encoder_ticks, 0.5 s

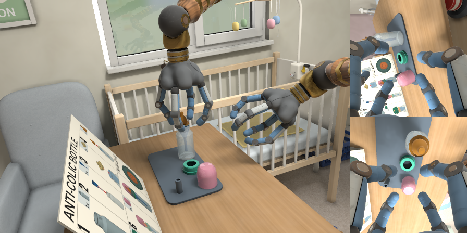R joints 61 95 -108 84 97 -72 -109, 720 -505 179, 0 1 -100, -66 75 1, 65, tips 0 -43 179, 43 0 179, 0 42 179, -42 0 179. L joints -18 72 -109 88 12 -68 143, 544 -445 106, 65 -50 -57, -75 -32 -58, 78, tips 0 35 179, 62 0 179, 0 -62 179, -35 0 179. Torso joints 407. Camera 1083 145 497, -42 -83 -38, -86 49 -12
2738,3126,814,3007,3151,1228,802,65,0,-43,179,43,0,179,0,42,179,-42,0,179,1839,2872,805,3053,2190,1279,3676,78,0,35,179,62,0,179,0,-62,179,-35,0,179,407

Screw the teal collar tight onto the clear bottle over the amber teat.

2701,3047,760,2958,3093,1287,841,66,0,-43,179,43,0,179,0,43,179,-43,0,179,1839,2871,805,3054,2189,1278,3676,78,0,35,179,62,0,178,0,-62,178,-35,0,179,407
